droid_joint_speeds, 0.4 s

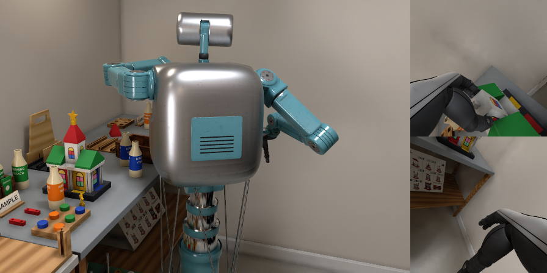R joints -45 34 23 143 31 -64 16, 249 -350 0, -9 0 -100, 100 0 -9, 96, tips 15 -12 123, 21 106 124, 4 106 125. L joints 94 18 -86 81 65 -63 38, 592 4 189, 1 1 -100, -86 51 0, 45, tips 15 -16 124, 21 -75 125, 4 -76 125. Torso joints 320. Base. Camera -1379 386 664, 92 -26 -31, -26 -97 4

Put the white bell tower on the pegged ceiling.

[0.00, 0.00, 0.00, 0.00, 0.00, 0.00, 0.00, 0.00, 0.000, 0.000, 0.000, 0.000, 0.000, 0.000, 0.000, 0.000, 0.000, -0.04, 0.00, -0.01, 0.00, -0.03, 0.03, 0.01, 0.68, 0.000, 0.000, 0.000, 0.000, 0.000, 0.000, 0.000, 0.000, 0.000, 0.000, 0.000, 0.000, 0.000]
